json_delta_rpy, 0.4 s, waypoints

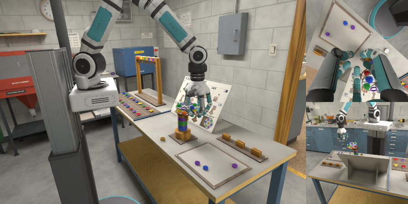R 495 -207 215, 0 1 -100, 8 100 1, 36, tips 0 -26 147, 24 -8 146, 15 21 147, -15 21 147, -25 -8 146. Base. Camera 121 -896 535, 23 92 -32, 96 -26 -6

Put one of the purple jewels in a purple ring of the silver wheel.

{"arm": {"position": {"x": -34.6, "y": -75.5, "z": -144.4}, "rotation": {"roll": -0.1, "pitch": 0.1, "yaw": -6.0}, "index": {"index_x": 0.2, "index_y": 0.0, "index_z": 0.0}, "middle": {"middle_x": 0.1, "middle_y": -0.3, "middle_z": -0.2}, "ring": {"ring_x": 0.3, "ring_y": -0.4, "ring_z": -0.2}, "little": {"little_x": 0.4, "little_y": -0.1, "little_z": 0.2}}}
